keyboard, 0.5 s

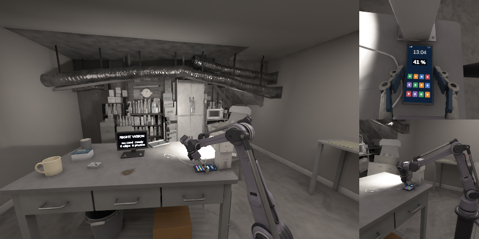R 166 445 740, 56 82 9, 17 0 -99, 71. Camera 465, 0 17 99, 100 0 0

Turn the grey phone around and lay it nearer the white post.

> d1 f1 w5 x10
